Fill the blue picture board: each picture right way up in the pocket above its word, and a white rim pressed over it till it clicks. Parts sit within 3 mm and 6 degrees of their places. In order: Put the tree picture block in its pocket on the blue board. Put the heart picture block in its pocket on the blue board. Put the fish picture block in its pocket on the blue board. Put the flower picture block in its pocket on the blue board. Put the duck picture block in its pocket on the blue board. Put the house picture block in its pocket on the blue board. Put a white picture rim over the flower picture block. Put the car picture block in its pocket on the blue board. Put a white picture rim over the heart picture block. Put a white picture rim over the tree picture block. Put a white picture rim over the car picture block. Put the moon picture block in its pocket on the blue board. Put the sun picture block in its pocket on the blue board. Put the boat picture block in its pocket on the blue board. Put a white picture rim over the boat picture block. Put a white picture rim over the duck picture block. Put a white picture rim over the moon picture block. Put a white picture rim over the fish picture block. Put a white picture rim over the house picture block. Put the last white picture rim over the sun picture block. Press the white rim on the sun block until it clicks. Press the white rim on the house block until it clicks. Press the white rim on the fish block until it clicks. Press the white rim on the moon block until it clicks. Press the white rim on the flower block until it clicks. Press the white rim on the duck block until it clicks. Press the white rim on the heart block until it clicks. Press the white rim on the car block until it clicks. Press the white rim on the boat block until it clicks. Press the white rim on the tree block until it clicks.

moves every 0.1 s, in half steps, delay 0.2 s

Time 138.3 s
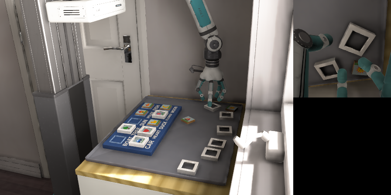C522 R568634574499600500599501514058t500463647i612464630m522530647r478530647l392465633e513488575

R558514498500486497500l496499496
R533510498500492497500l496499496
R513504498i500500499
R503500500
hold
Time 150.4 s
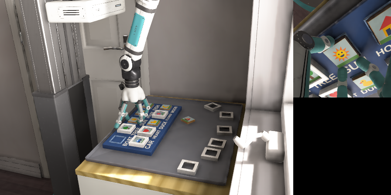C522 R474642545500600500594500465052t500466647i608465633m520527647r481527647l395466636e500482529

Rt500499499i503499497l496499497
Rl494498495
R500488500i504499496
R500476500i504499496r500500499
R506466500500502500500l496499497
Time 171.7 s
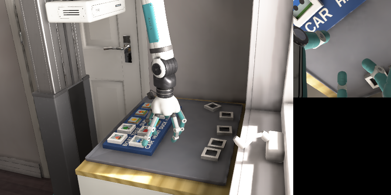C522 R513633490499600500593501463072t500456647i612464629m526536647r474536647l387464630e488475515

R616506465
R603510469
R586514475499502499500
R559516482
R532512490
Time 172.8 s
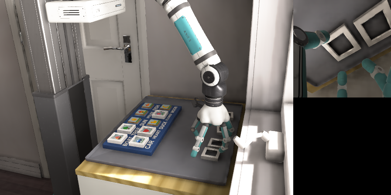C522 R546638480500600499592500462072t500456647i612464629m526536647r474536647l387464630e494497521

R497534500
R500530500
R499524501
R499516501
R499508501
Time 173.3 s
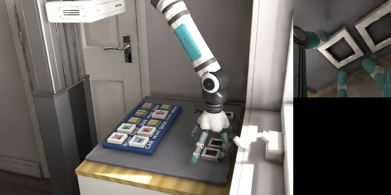C522 R546645480500600500592500462072t500456647i612464629m526536647r474536647l387464630e494506521

hold
hold
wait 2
Rt500503500m499498500r502498500
Rt500506500m497495500r503495500
hold
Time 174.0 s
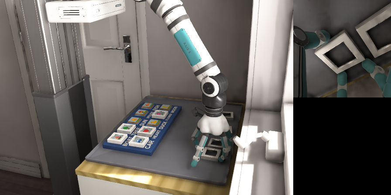C522 R546647480500600499592500462072t500457647i612464629m526536647r474535647l387464630e494507521

Rt500506500m497495500r503495500
Rt500502499m499499499r501498499
Rt500506498i498500502m498497499r503496498l501500501
Ri497501503l504501503
Rt500506498i495501504m497496499r503496499l505501505
R497496500i494502505l505502504
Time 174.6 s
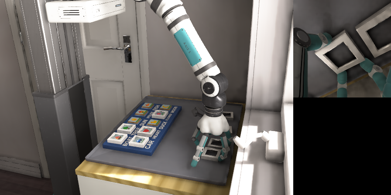C522 R546647480500600499592500462063t500461647i611464630m524532647r477532647l389464631e494507521

R497486500i494502505l506502505
R499476501i495502504m498496499r502495499l506502505
R493464507i495502504l506502504
R483458517i494502504l503501502
R466456537501498501500
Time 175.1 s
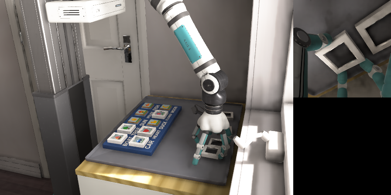C522 R546643480500600499592500462063t500462647i603467637m523532647r477532647l397467638e494501521

R447460557l503501502
R432468576
R420476587500498500500
R415486593
R412494596
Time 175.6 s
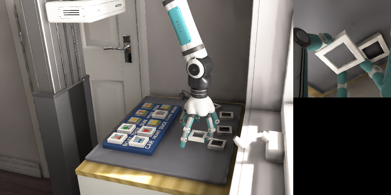C522 R532634496500600499593500463063t500462647i599468640m523532647r477532647l401468640e495479523

R412500596501498501500
R413500594
R415502593503498500500
R418506590
R425512580500498500500
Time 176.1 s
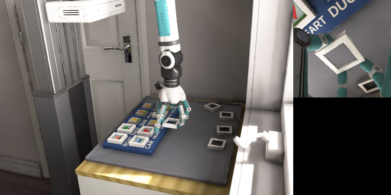C522 R510633521500600500593500464063t500462647i599468640m523532647r477532647l402468640e497470529

R437516567
R458516546501498501500
R476512524
R489506509m499495499
hold
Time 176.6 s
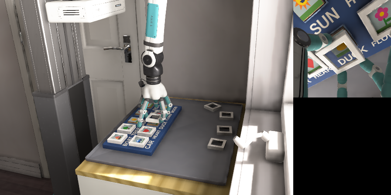C522 R496637537500600500594500466063t500461647i599468640m523532647r477532647l402468640e501473534

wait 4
R499498499
hold
hold
R499506499t500505499m499496499r501495499
R499514499t500504499i501500500m499497499r501496499l499499499
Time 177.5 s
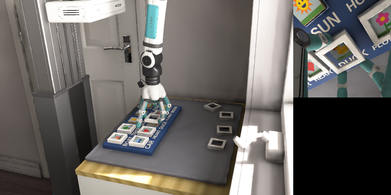C522 R496637537500600500594500466063t500461647i599468640m524532647r477532647l402468640e501473534

R497518500i502499499l497499498
R499516501t500504499i504499498m499498499r500497499l496498497
R499512501i504499497l495498497
R499508499t500503499i504499497l495499497
Ri503499497m500498500r501498499l496499497
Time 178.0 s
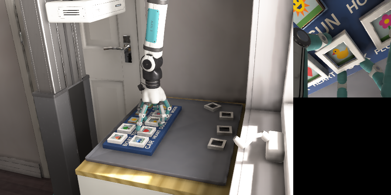C522 R496642537500600500594500466063t500461647i603467638m523532646r477532647l398467638e502477534

R499500499i503499497l496499496
Ri503499498m500499500r500498500l496499496
hold
Rt500503500r500498500l496499497
Rt500501500i498500501r500499500l499499499
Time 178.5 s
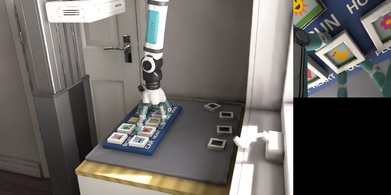C522 R496642537500600500594500466063t500460647i608465634m524532647r477532647l395466636e502478534

Rt500499500i498501501m501500500r500500499l501500500
Ri499500500m501501500r500501500
Rt500499500r499501500l502501502
Rt500499500m501502500r499502500
Rt500497500m502503500r498503500
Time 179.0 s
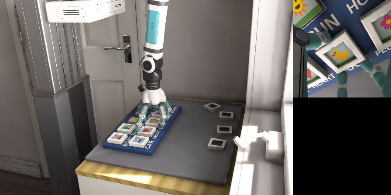C522 R496642537500600500594500466065t500459647i606466635m525532647r477533647l396466636e502478534

Rl500500501
Ri499500501r498502500l499500500
hold
R497498500
R497488500i501500499l499499499
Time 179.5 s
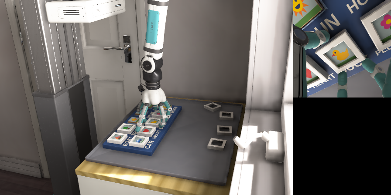C522 R496642537500600500594500466072t500456647i606466635m526535647r475536647l395466636e502478534

R500476500
R507466499i503499497l496498496
R518460496i505499496l495498495
R544468490499498499500t500500499l496499496
R568480485500496500500i503499498m499500500
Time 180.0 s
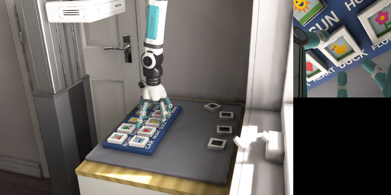C522 R498636536500600500594500466072t500456647i608465633m526535647r474536647l395466636e501471535

R595490481500492500500i503499498
R609496478500492500500
R614498475500492500500
R614498475500492500500
R616498476501492499500
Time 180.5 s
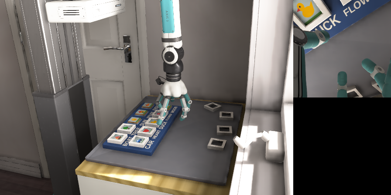C522 R523633531499600500596500472072t500456646i613464629m526536647r474536647l395466636e503471540

R616500476500492497500
R614502475499492499500
R610506476500492500500
R599512479501492499500
R582516482500494497500
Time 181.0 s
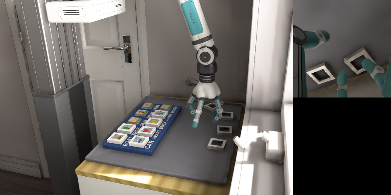C522 R554634524499600500598501479072t500456646i613464629m526535647r474536647l395466636e507483543

R554514488
R530510493499498499500
R510506496
R501500499
hold
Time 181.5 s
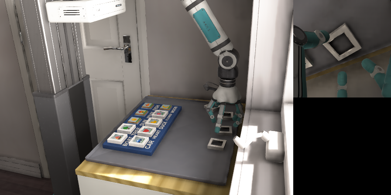C522 R567638522500600500598500482072t500456646i613464629m526535647r474536647l395466636e508495544

hold
R497510500
R497522500501502499500
R497530500
R499526499
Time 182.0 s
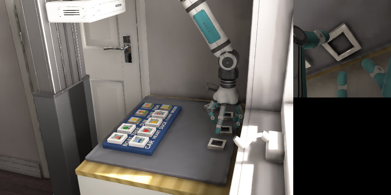C522 R567640522500600500598500482072t500456646i613464629m526535647r474536647l395466636e507497544

R497520500
R497512500
R497504500
R494500500
R489498500
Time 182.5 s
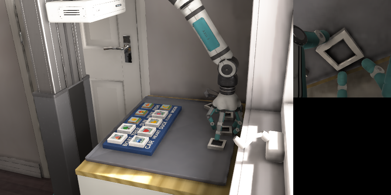C522 R567645522500600500598500481072t500456646i613464629m526535647r474536647l395466636e507503544

R484498502
R482498502
R482498502
R486498500
hold
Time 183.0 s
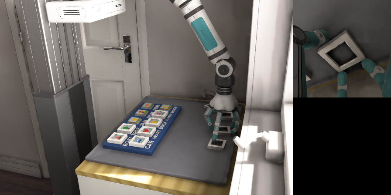C522 R564645522500600500598500481072t500456646i613464629m526535647r474536647l395466636e507500544

R499500499
R501502499
R500504500
R500506500
hold
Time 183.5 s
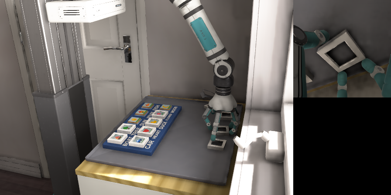C522 R563646522500600500598500481072t500456646i613464629m526535647r474536647l395466636e507501543

hold
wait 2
Rt500501500m499498500r501498500l492497493
Rt500505500m497496500r503496500
Rt500508500m497496500r503496500
Rt500504500m497496500r503496500
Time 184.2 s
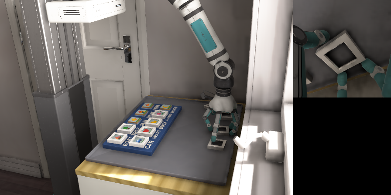C522 R564647522500600500598500481071t500456646i613464629m525535647r475535647l393465634e507502544

Rt500499500m497496500r503496500
Rt500502499m498497499r501497499
Rt500505499i497501503r501497499l503501503
Rt500507498i495501505m499498499l505502504
R497496500i494502505l506502505
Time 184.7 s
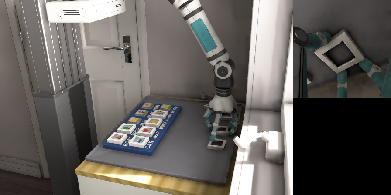C522 R564647522500600500598500481062t500459647i613464629m522531647r478531647l388463630e507501544

R497488500t500505499i495501504m499496499l504502504
R497476500i496501503r501497499l506502505
R492464506i495502504m500496499
R482458516500502500500l503501502
R465456533
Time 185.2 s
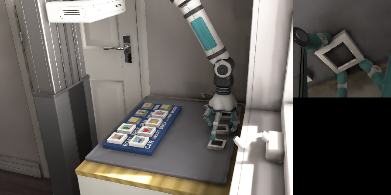C522 R563644523500600500598500481062t500461647i605466636m522532647r478531646l395466636e507496544

R444460552500504500500
R427468569500506500500i499500501l502501501
R416478580501508501500
R410488586501508501500i500500499r500497499l504501502
R408496586500508500500i503499498
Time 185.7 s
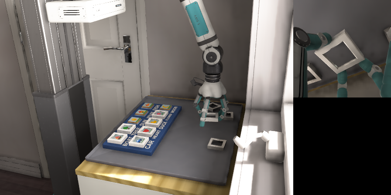C522 R550634535501600500597499478062t500460647i602467638m523531647r478531646l398467638e508478550

R409498584500508500500
R409498584501508501500
R409502584501508501500
R412506582500506500500
R423512573500506500500
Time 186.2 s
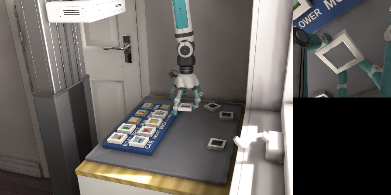C522 R527633559500600500595500470062t500460647i603467638m523531646r478531646l402468640e510470563

R436514560501506501500
R455514540
R473512522
R487506507m500496499r499497500
hold
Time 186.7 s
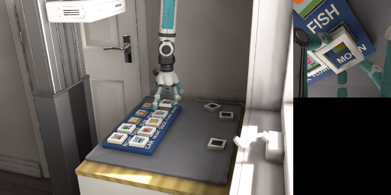C522 R510637575500600500594500466062t500460647i604466637m523531646r478531646l402468640e511473575

hold
hold
R500506500m501497500l499500500
R500512500t500504499i502499498r500498500l498499499
R499516501t500503499i503499497m501498500l496499498
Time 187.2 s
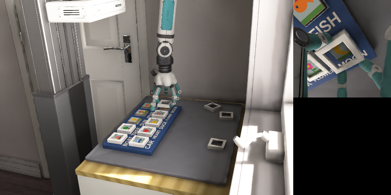C522 R510638576500600500594500466062t500460647i604466637m523531646r477531646l401468640e511474575

R500514500i504499497r500499500l496499497
R497512500i505498496m500498499l496499497
R499508499t500503499l496499497
R499504499i504499496l496499497
hold
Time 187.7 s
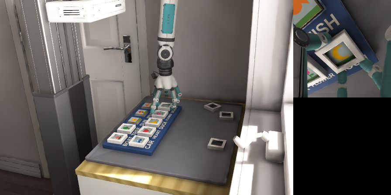C522 R510642576500600500594500466063t500460647i606466635m523531647r477532647l397466637e512477575

Rm500499500l498499498
Ri503499497l498499499
Rt500502500i504499497
Rt500501500i502499499m500499500r500499500l501500500
Rt500499500i501500500m501500500r500501500l501501500
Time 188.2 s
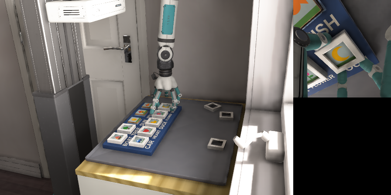C522 R510642576500600500594500466063t500460647i605466636m523532647r477532647l392465634e512478575

Rr499501500
Rt500499500m501501500r499501500l500501500
Rt500499500m501501500r499501500l500500501
Rt500497500m502503500r498503500l501500501
hold
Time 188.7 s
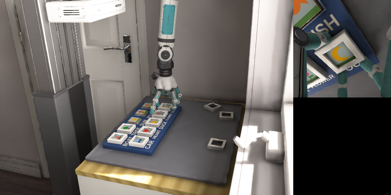C522 R510642576500600500594500466065t500459647i605466636m524532647r477533647l393466634e512478575

Ri504498497r498502500l498499498
Ri505498495l495498496
R499496499l494498495
R499488499i505498495
R499476499l498499498
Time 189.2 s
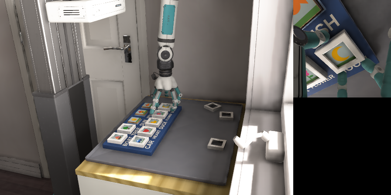C522 R510642576500600500594500466072t500456647i608465634m526535647r475535647l390465632e512478575

R506464500500502500500i503499497
R516460501500506500500
R541468504500514497500
R565482505500522497500
R591492507500528500500
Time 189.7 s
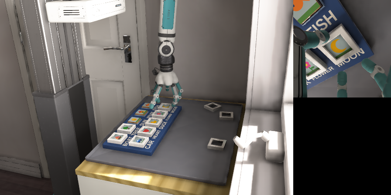C522 R513635576500600500593500463072t500456647i612464629m526535647r474535647l388463629e510470576

R603496509500534503500
R609498509501536501500
R609498509500536500500
R609500509500534500500
R605506510499534499500
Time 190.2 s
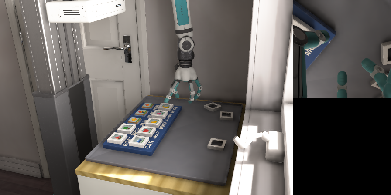C522 R539634578500600500579500438072t500456647i612464629m526535647r474535647l388463629e511473577

R595512509500530497500
R578516506501524499500
R552514504501516499500
R527510501499510499500
R508504500
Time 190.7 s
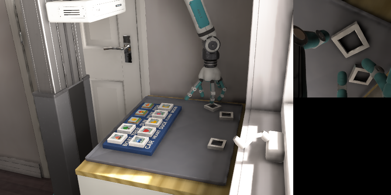C522 R564637580499600500559500419072t500456647i612464629m526535647r474535647l388463629e513486578

hold
R499498499501500499500
R499498499
hold
R499500499
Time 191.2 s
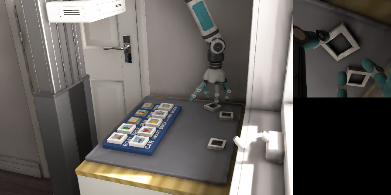C522 R566638580500600500557500418072t500456647i612464629m526535647r474535647l388463629e513488578

R496512499
R494524500
R494532500
R494532500
R496526499
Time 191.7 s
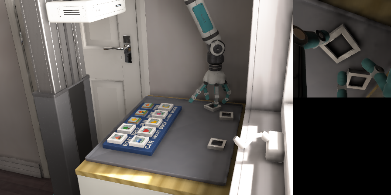C522 R566642581500600500557500418072t500456647i612464629m526535647r474535647l388463629e513492578

R499516499
hold
hold
hold
R497498500
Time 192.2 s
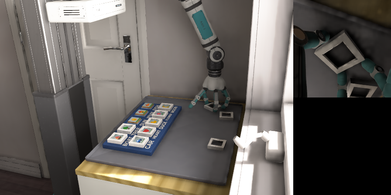C522 R566647581500600500557500418072t500456647i612464629m526535647r474535647l388463629e513497578

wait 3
Rt500504500m498497500r502497500
Rt500505500m497496500r503495500
Rt500505500m497496500
Rt500505500m497496500r503495500
Rt500501500m499499500r501499500
Rt500504499i500500501m498498499r502497499l501501501
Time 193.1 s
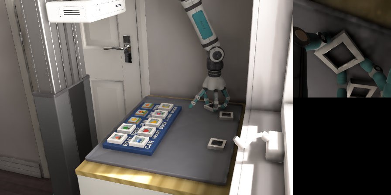C522 R566647581500600500557500418063t500460647i612464629m523532647r477532647l388463629e513497578

R496498499t500505498i498501503m498497499r503496498l505502504
Rt500507498i495502504m497496499l506502505
Rt500506498i494502505l506502505
Ri494502505r502496499l506502505
R499492499m498496499l506502505
R499482499l506502504
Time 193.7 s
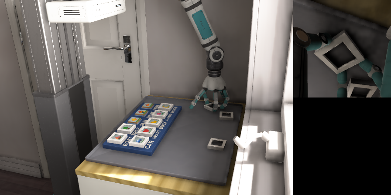C522 R565647581500600500557500418062t500461647i604466637m522532647r478531647l394466635e513496578

R493470499
R483460500500496500500
R462456502500492500500r502495499l502500501
R435456501500486500500
R407464501500480500500
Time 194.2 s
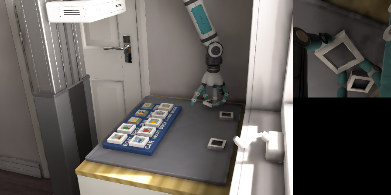C522 R562639581500600500559500419062t500461647i602467638m523532647r477531647l401468639e513487579

R388472503500474500500
R377482503501472501500
R371490503501470501500
R370498501500470500500
R371500503500472500500
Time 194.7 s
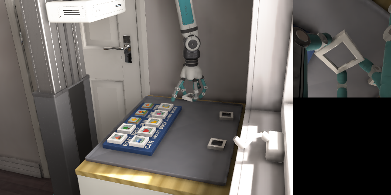C522 R533633582500600500576500435062t500461647i602467638m523532647r477531647l402468640e511471580

R371500503499472501500m499495499
R374502503500472503500
R383508503501474501500
R397514503501476501500
R421516501500482500500
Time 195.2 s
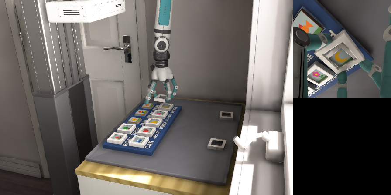C522 R500634583500600500590500457062t500461647i602467638m523531647r478531647l402468640e510470584

R452514501500490500500
R473510499500494500500
R490504499500498500500
hold
hold
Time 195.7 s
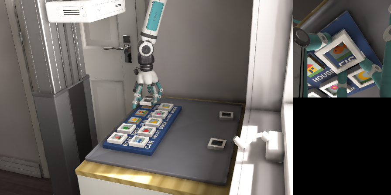C522 R488638584500600500594500466062t500460647i602467638m523531647r478531647l402468640e511476586

hold
hold
R500498497
hold
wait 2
R500506500t500505499m499496499r500496499l499500500
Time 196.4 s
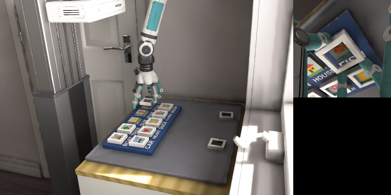C522 R489637583500600500594500466062t500460647i602467638m523531647r478531647l402468640e511476586

R500514500t500504499m499497499l498500499
R499516499i505498496r500497499l497499498
R499514499t500504499m499498499l496499497
R499512499t500503499i506498495l495499497
R499510499l496499497
Ri504499497m500498500r501498500l497499497
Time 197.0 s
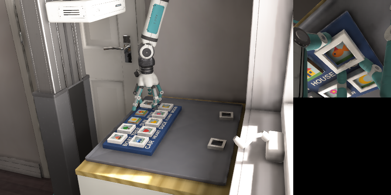C522 R489641583500600500594500466062t500460647i605466636m523531647r477531647l398467638e512480586

Rl498499498
Ri504499497m500499500l497499498
hold
Rt500503500r500499500
Rt500501500i499500500m500499500l501500501
